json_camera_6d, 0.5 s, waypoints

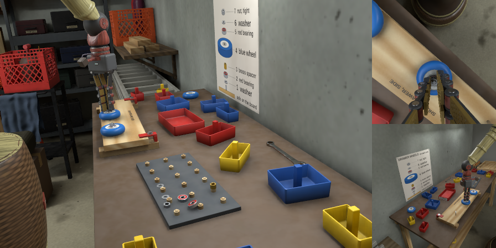R -275 -67 1220, 8 95 31, -85 -10 51, 11. Base. Camera 387, -7 -95 -31
{"arm": {"position": [-0.275, -0.067, 1.220], "rotation": [-0.516, 0.306, -0.800, -0.853, -0.100, 0.512], "gripper": 0.011}, "base": [0.000, 0.000, 0.000]}

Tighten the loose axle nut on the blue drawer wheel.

{"arm": {"position": [-0.275, -0.067, 1.221], "rotation": [-0.997, 0.072, 0.018, -0.005, -0.310, 0.951], "gripper": 0.000}, "base": [0.000, 0.000, 0.000]}
